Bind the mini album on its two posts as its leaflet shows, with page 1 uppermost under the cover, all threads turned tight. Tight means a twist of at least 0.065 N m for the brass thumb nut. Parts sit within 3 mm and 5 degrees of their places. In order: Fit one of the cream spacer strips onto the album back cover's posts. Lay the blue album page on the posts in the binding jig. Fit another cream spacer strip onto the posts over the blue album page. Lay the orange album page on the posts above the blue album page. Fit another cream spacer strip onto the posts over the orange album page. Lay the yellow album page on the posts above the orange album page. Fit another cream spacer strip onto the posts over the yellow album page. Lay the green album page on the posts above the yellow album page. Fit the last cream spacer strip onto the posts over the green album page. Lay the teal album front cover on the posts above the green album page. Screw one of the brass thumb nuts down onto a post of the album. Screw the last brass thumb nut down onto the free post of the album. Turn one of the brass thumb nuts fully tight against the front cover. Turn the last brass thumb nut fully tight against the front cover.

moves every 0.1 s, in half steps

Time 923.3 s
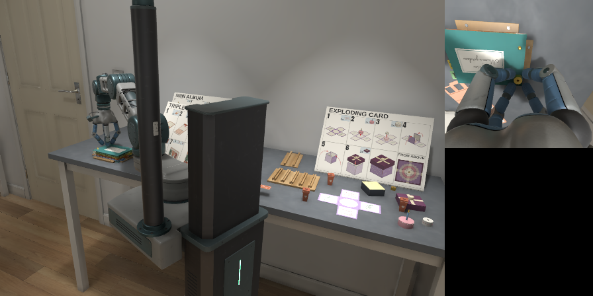C519 R363623615500600500450499587025t500478658i522500658m500522658r478500658e405547557

R502500499500382500500
R502500499499382498500
R500500500499382498500
R500500500500382500500
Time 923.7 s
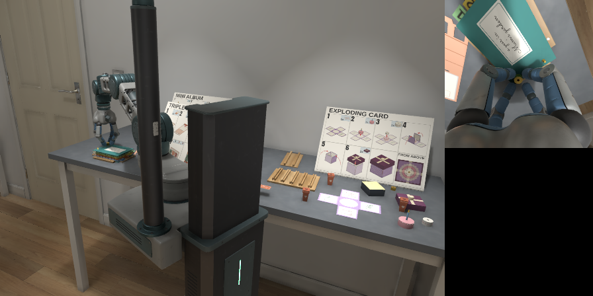C519 R363623615500600500404500528025t500478658i522500658m500522658r478500658e406547559

R500500500500382500500
R500498500500382500500
R500500500500382500500
R500500500500382500500
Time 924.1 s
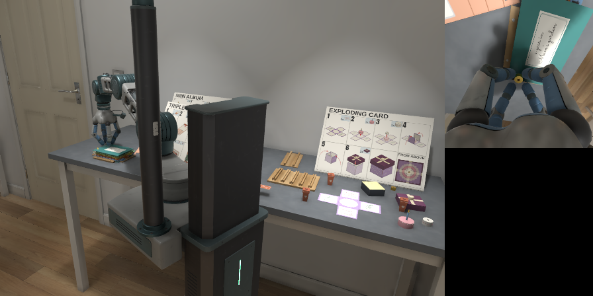C519 R363623615500600500423500437025t500478658i522500658m500522658r478500658e408547560

R501500502500382500500
R500500500500382500500
R500500500500382500500
R500500500500382500500t500506500i494500500m500495500r506500500
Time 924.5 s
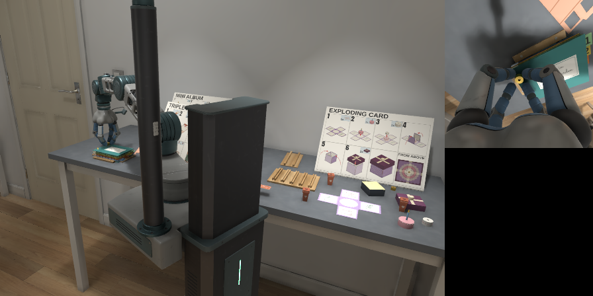C519 R363623615500600500487500401025t500478658i522500658m500522658r478500658e410549561

R500502500500382500500
R500502500500408500500t500506500i494500500m500495500r506500500
R500500500500454500500t500506500i499500500m500495500r506500500
Rt500502499i497500499m500498499r503500499
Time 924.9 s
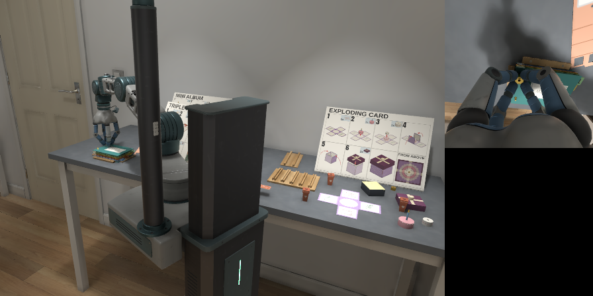C519 R363623615500600500549500413014t500484659i518500658m500518658r484500659e410550562

R500500500t500504497i492500496m500493496r507500496
Rt500505497i490500495m500491495r508500495
R500500500500508500500
R500500500500548500500t500504498i492500496
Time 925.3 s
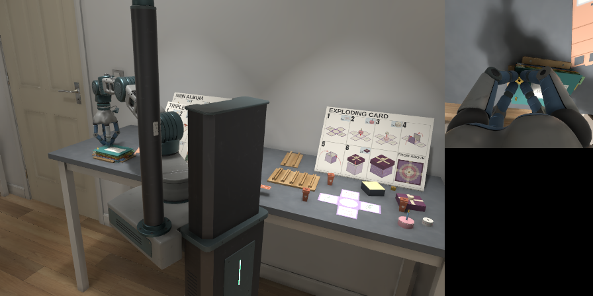C519 R363623615500600500543500410013t500485657i516500657m500517657r485500657e410550562

R500500500500592500500t500503499i494500498m500495498r505500498
R500500500500614500500t500503498i494500497r505500497
R500500500500618500500i493500497m500494497r506500497
R500500500500618500500t500504498i492500496m500493496r507500496
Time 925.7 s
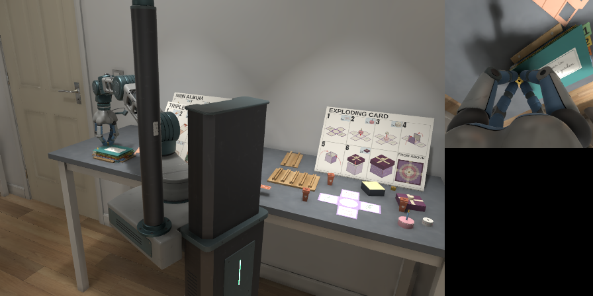C519 R363623616500600500464500407013t500485657i517500658m500517657r484500657e409548561

R500498500500618500500m500492496r508500496
R501498502500618500500
R503500501500616500500m500493497
R502500499500616500500
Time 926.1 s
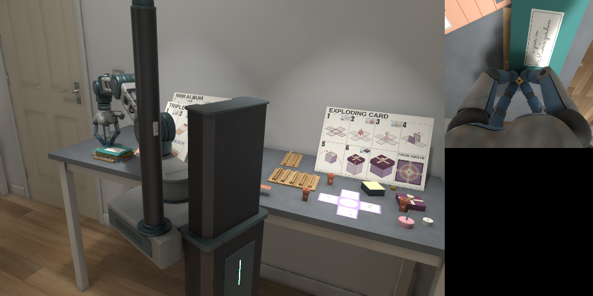C519 R363623616500600500410500456013t500485657i516500657m500517657r485500657e408547560

R502498499500618500500
R500500500500618500500
R500500500500618500500
R501498497500618500500
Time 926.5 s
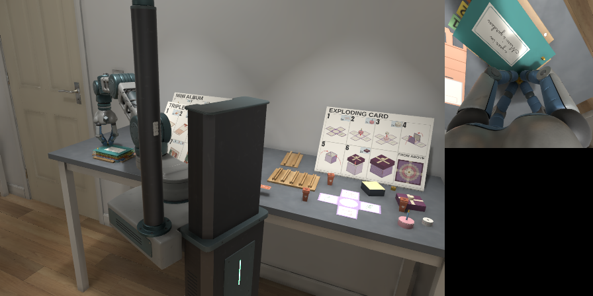C519 R364623616500600500413500550013t500485657i516500657m500517657r485500657e406547558

R501500497500618500500
R502500499500616500500
R500498500500616500500
R500500500500618500500
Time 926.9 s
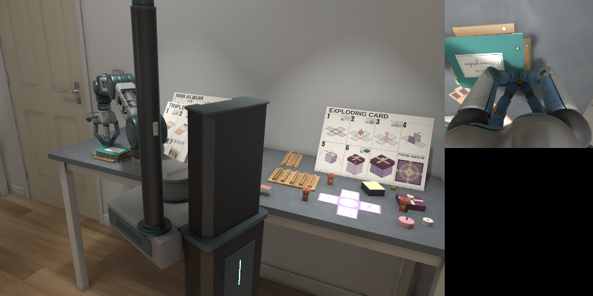C519 R364623615500600500481500598013t500485657i516500657m500517657r485500657e404547557

R499500498500618500500
R499500498500618500500
R500500500500618500500
R500498500500618500500
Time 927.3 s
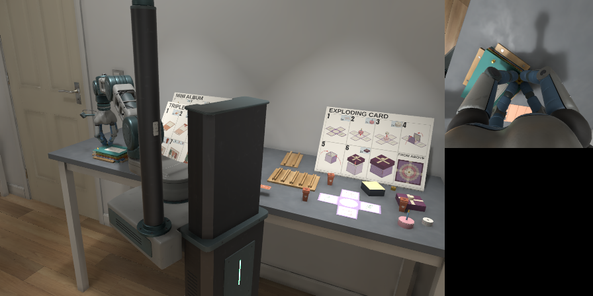C519 R364623615500600500553500585013t500485657i516500657m500517657r485500657e403548556

R500498500500618500500
R499500498500616500500
R500500500501616502500
R500500500500618500500
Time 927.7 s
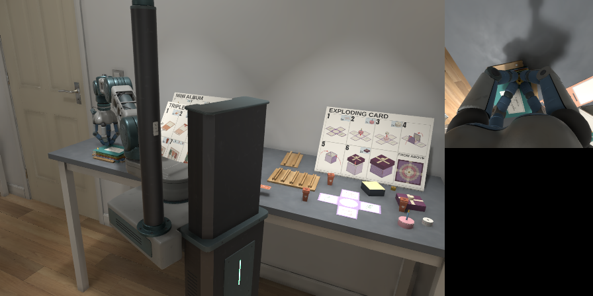C519 R363623615500600500599500515013t500485657i516500657m500517657r485500657e402550555

R500500500500618500500t500503499i494500498m500494498r505500498
R498500501500618500500t500501499i498500499m500498499r502500499
R500498500500610500500t500499500i501500500m500501500r499500500
R500500500500570500500t500497500i503500500m500503500r497500500
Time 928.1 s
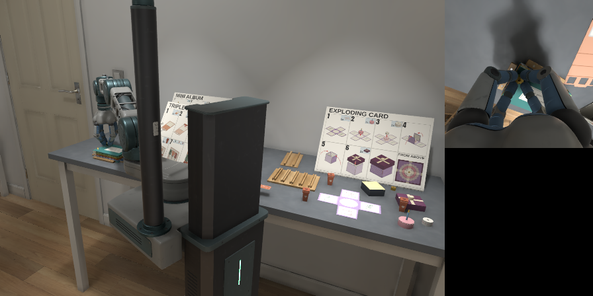C519 R363623615500600500572500431015t500483657i518500658m500518658r483500657e401551554

Rt500495500i505500500m500505500r495500500
R500500500500504500500
Rm500502500
hold
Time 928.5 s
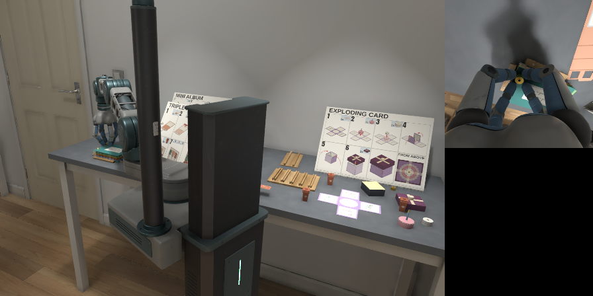C519 R363623615500600500569500427024t500479657i522500658m500522658r479500657e401552554

R500498500500474500500t500499500r499500500
R500498500500428500500
R500498500500396500500
R500498500500384500500
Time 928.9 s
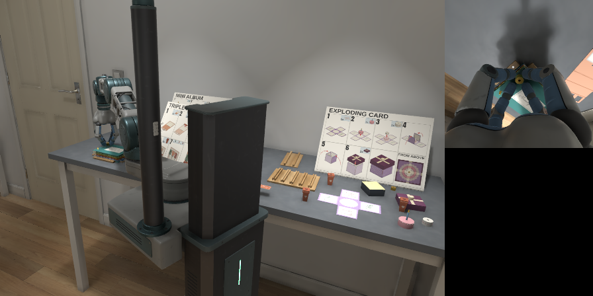C519 R363623615500600500597500474025t500478657i522500658m500522658r478500657e401551555

R500500500500384500500e502496499
R500500500500384500500
R500500500500382500500
R500500500500382500500
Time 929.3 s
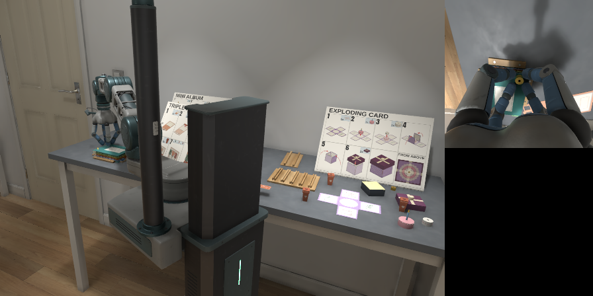C519 R363623615500600500588500547025t500478657i522500658m500522658r478500657e402549555

R503500501500384500500
R500500500500384500500
R500498500500382500500
R500498500500382500500
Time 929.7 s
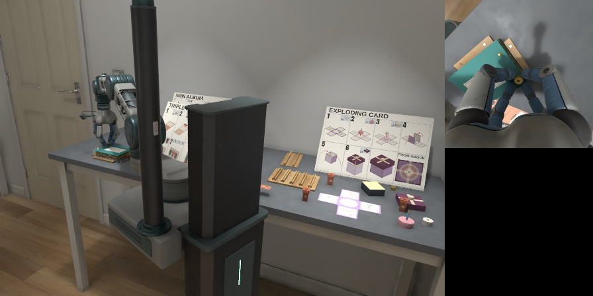C519 R363623616500600501512499599025t500478657i522500658m500522658r478500657e403547556

R500500500500384500500
R500502500498384501500
R500500500498384501500
R503500501500384500500
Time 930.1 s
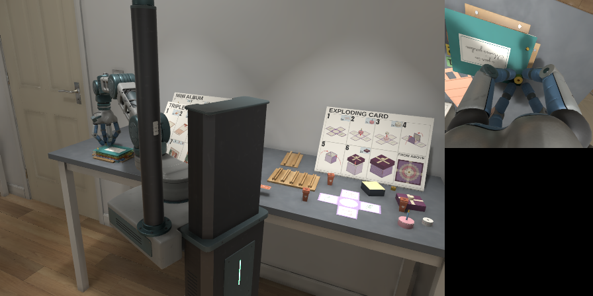C519 R363623616500600500433500574025t500478657i522500658m500522658r478500657e406547558

R500500500500382500500
R500500500500382500500
R500500500500384500500
R500498500500384500500
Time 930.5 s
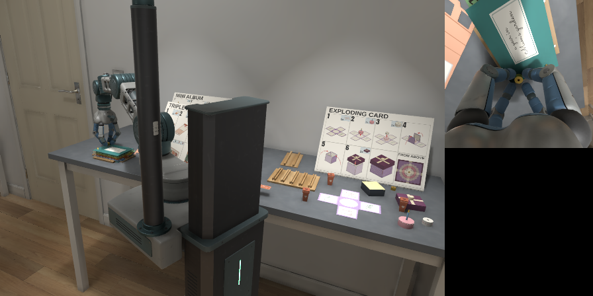C519 R363623616500600500400500508025t500478657i522500658m500522658r478500657e407547559

R500498500500384500500
R502500499500384500500
R502500499500382500500
R500500500500382500500
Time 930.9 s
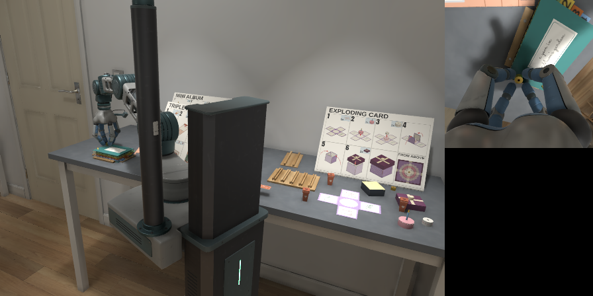C519 R364623615500600500429500430025t500478657i522500658m500522658r478500657e409547560

R500500500500384500500
R500500500500384500500
R500500500500384500500t500505500i494500499m500495500r505500500
R500502500501384502500
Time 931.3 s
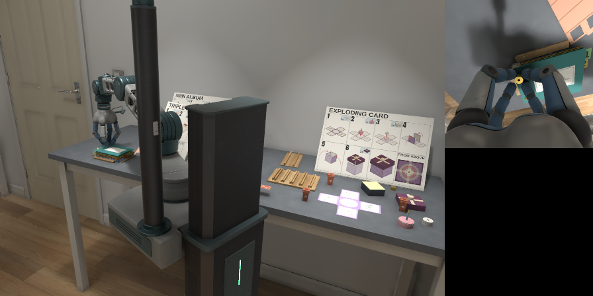C519 R364623615500600500506500400023t500479657i521500658m500521658r479500657e410549561

R500502500501408502500t500505500i494500500m500495500r505500500
R500500500500454500500t500505500i495500500m500495500r505500500
R500500500t500501500i498500500m500495500r503500500
Rt500502499i496500498m500496498r504500498
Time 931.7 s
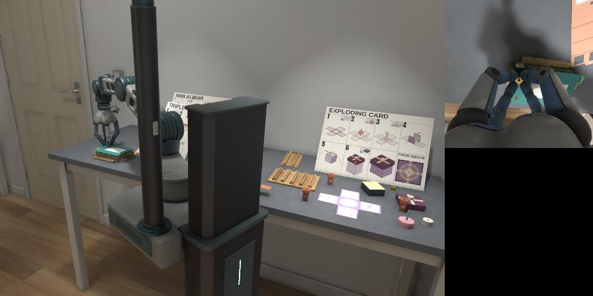C519 R363623615500600500546500411014t500483658i517500658m500516659r484500658e411549562

Rt500504497i493500496m500493496r507500496
R500502500500508500500i493500496
R500500500500548500500
R500500500500590500500
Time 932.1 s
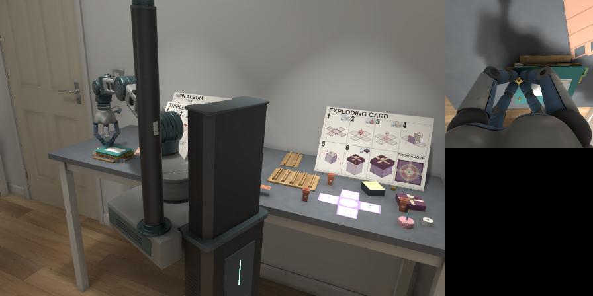C519 R364623615500600500524500403012t500484657i516500657m500516657r484500657e411549562

R500500500500612500500
R500500500500618500500
R498500501500618500500
R498500501500618500500
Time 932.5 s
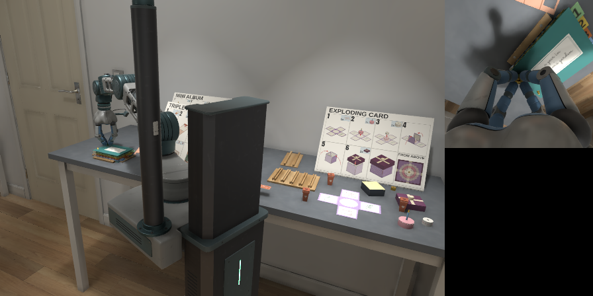C519 R363623615500600500452500412012t500484657i516500657m500516657r484500657e409548561

R500500500500618500500
R499500498500616500500
R499500498500616500500
R500500500499618498500
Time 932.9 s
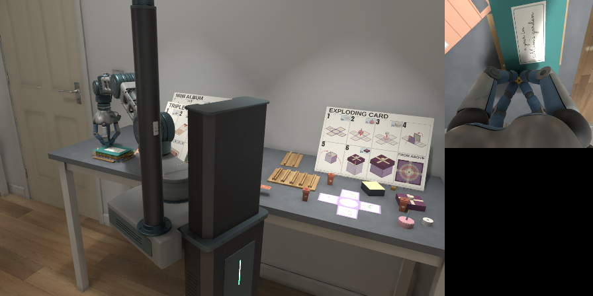C519 R363623615500600500401500490012t500484657i516500657m500516657r484500657e407546559

R500500500499618498500
R500500500500618500500
R500500500500618500500
R500500500500616500500
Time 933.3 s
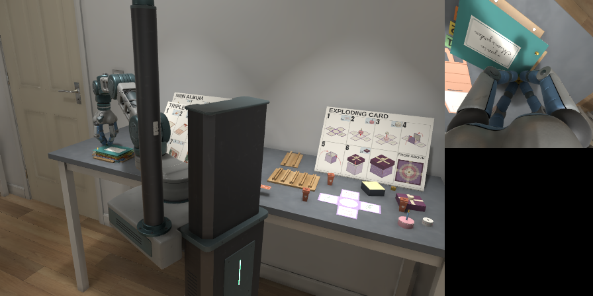C519 R363623615500600500421500561012t500484657i516500657m500516657r484500657e405547558

R501500502500616500500
R501500502500618500500
R500500500500618500500
R500500500500618500500
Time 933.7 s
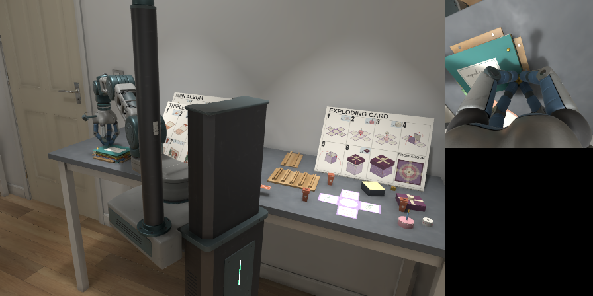C519 R363623616500600500505500600012t500484657i516500657m500516657r484500657e404548557

R500500500500618500500
R500500500500616500500
R500500500502616499500
R500500500502618499500
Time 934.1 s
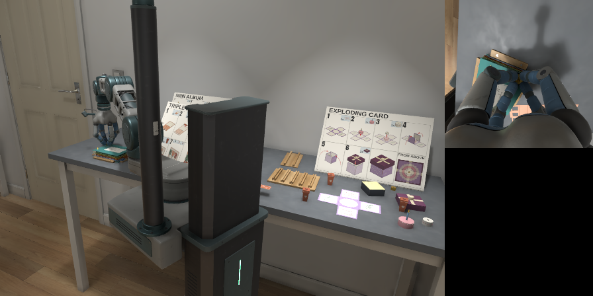C519 R363623616500600500579500562012t500484657i516500657m500516657r484500657e402549556

R500500500500618500500
R500500500500618500500
R500500500500618500500
R502500499500616500500t500502499i495500498m500495497r505500497
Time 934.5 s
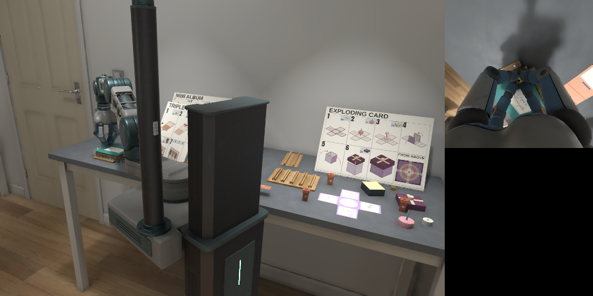C519 R363623615500600500598500480012t500484657i516500657m500516657r484500657e401551555

R502500499500616500500t500501500i498500499m500498499r502500499
R500500500500610500500t500499500i501500500m500501500r499500500
R500500500500570500500t500497500i503500500m500504500r497500500
R500500500500526500500t500496500i504500500m500505500r496500500
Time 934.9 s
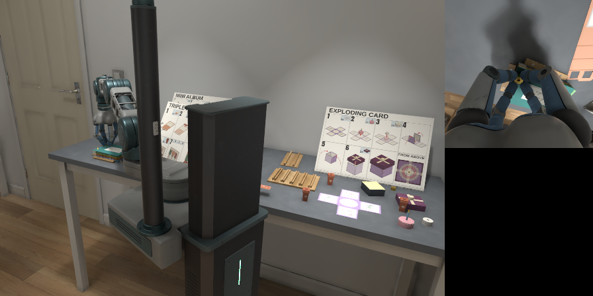C519 R363623615500600500568500426017t500482657i518500657m500518657r482500657e401552554

hold
R500500500t500498500i503500500m500503500r497500500
Rt500499500r498500500
R500500500500474500500t500499500i502500500
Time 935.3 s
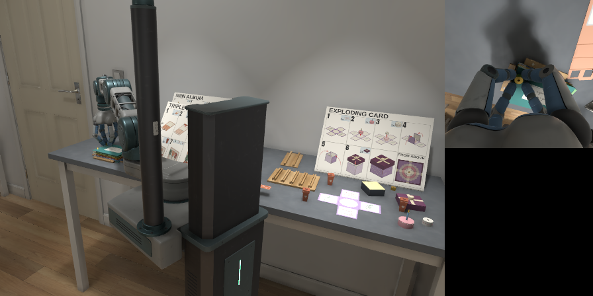C519 R363623615500600500569500427023t500479657i521500657m500521657r479500657e401552554

R500498500500430500500r499500500
R500498500500396500500e502498499
R500498500500384500500
R500500500500382500500
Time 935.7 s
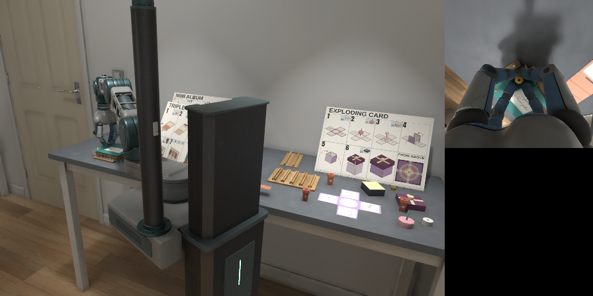C519 R363623615500600500600500493024t500479657i522500657m500522657r478500657e401551555

R501500502500382500500
R502500499500384500500
R499498498500384500500
R499498498500382500500
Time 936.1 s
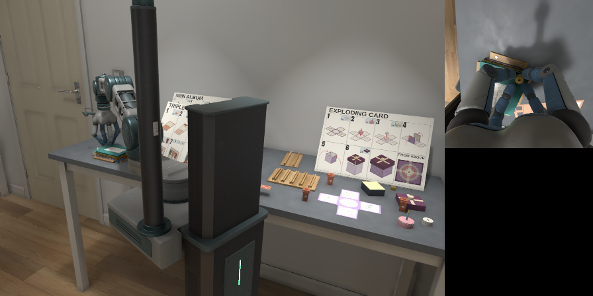C519 R363623615500600500578500563024t500479657i522500657m500522657r478500657e402549555

R501500502500382500500
R501500502500382500500
R500500500498384501500
R500500500498384501500
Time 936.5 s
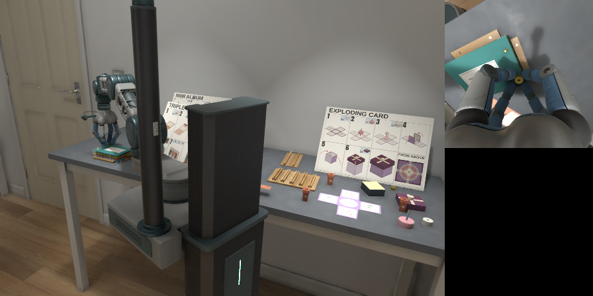C519 R363623615500600500492500600024t500479657i522500657m500522657r478500657e404547557

R500500500500384500500
R500500500500382500500
R500500500500382500500
R501500502500384500500
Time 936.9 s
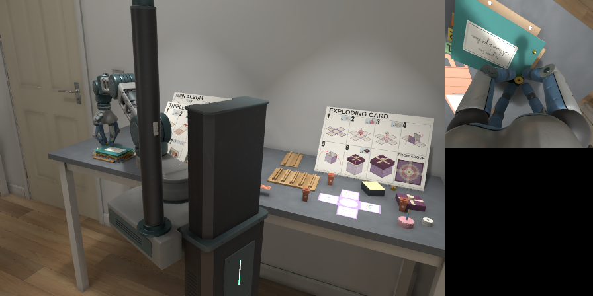C519 R363623616500600500419500559024t500479657i522500657m500522657r478500657e406547558

R500500500500384500500
R499500498500384500500
R500500500500382500500
R500500500500382500500
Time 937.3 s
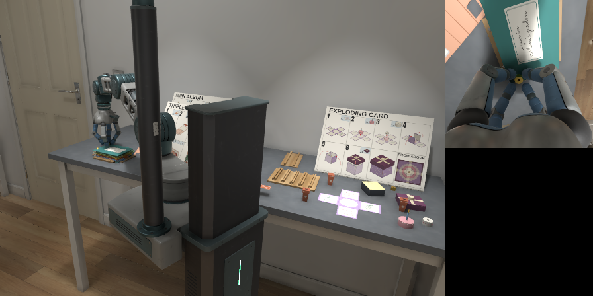C519 R363623616500600500403500478024t500479657i522500657m500522657r478500657e408547560

R500500500500384500500
R500500500500384500500
R500500500500382500500
R500500500500382500500
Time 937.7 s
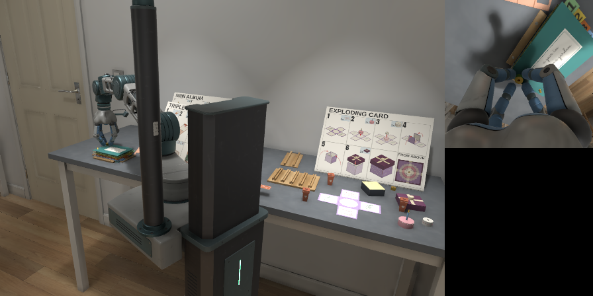C519 R363623615500600500453500411024t500479657i522500657m500522657r478500657e409548561

R500498500500384500500
R500500500500384500500t500504500i496500500m500496500r505500500
R500502500500384500500
R500502500500408500500t500504500i496500500m500496500r505500500
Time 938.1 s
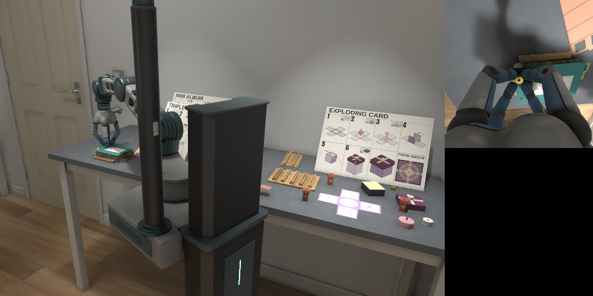C519 R363623615500600500534500406018t500482657i519500657m500519657r482500657e410550562

R500500500500454500500t500504500i496500500m500495500r505500500
R500500500t500504500i496500500r505500500
Rt500501500i499500500m500499500r501500500
Rt500503498i495500497m500495497r505500497
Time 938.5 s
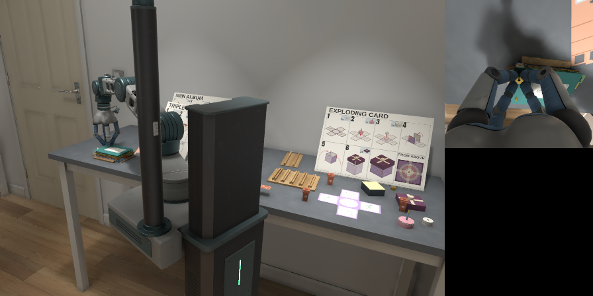C519 R363623615500600500545500411015t500483658i517500658m500517658r483500658e410550562

R500502500500508500500t500505497i492500496m500492496r508500495
R500500500500548500500i493500496
R503500501501590502500t500504498
R503500501500612500500
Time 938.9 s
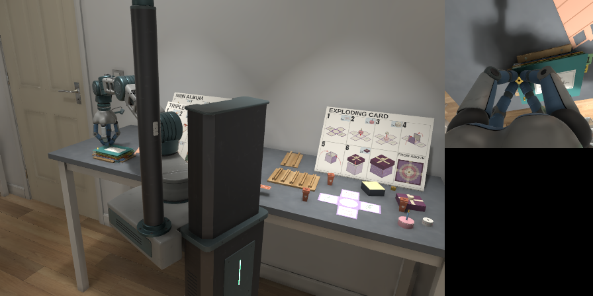C519 R363623616500600500503500400013t500484657i516500657m500516657r484500657e410549561

R502500499500616500500i494500497
R500500500500618500500
R502500499500618500500
R502500499500618500500
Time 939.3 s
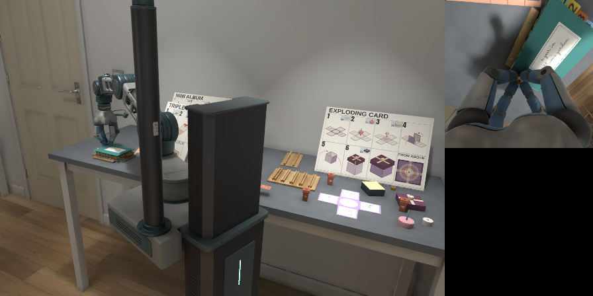C519 R364623616500600500426500433013t500484657i516500656m500516657r484500657e409547560

R502500499500616500500
R502500499500616500500
R502500499499616498500
R501500497500618500500
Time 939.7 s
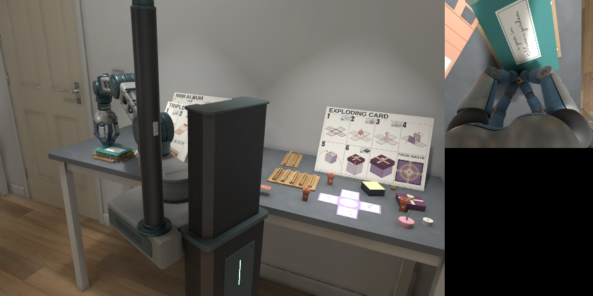C519 R364623616500600500400500501013t500484657i516500656m500516657r484500657e407546559

R501500497500618500500
R501500497498616501500
R501500497498616501500
R501500497500616500500
